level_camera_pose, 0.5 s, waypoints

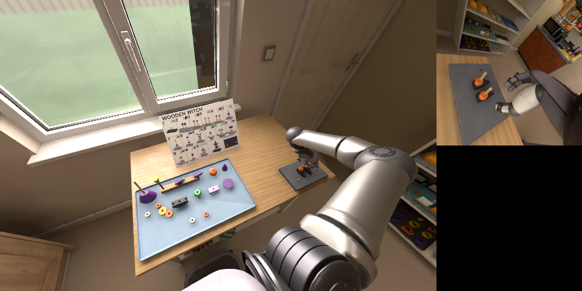R 421 588 405, 12 98 14, 83 -2 -55, 36, tips 13 15 104, 20 64 106, 5 64 106, -9 34 55. Base. Head -23 49. Camera 719, 0 75 66, 100 0 0
R605647351512598514583498445036t500500500i500500500m500500500r500500500 B500500500 E500500

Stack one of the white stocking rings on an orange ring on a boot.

R554650330509598517592499460037m500501500
